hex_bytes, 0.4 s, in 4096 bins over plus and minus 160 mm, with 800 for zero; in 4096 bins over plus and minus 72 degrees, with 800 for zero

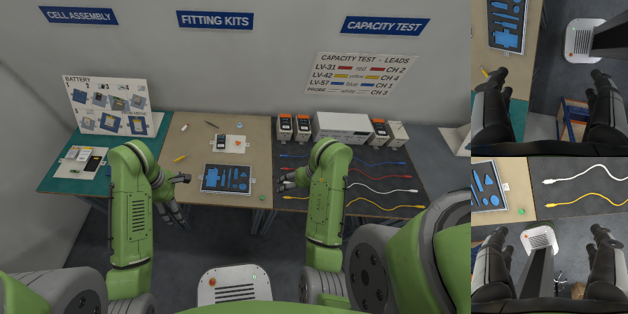R 228 671 297, -3 100 9, 99 4 -15, 126, tips 18 -74 147, 18 74 147, -18 74 147, -18 -74 147. L -189 624 245, 15 99 5, 10 3 -99, 126, tips 18 74 147, 18 -74 147, -18 -74 147, -18 74 147. Base. Camera 879, 0 84 54, 100 0 0

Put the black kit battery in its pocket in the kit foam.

80E7E98057FC8018000008008008008008008008008008008008008007EC7EC8007FE802800000800800800800800800800800800800800800B1FC4869D
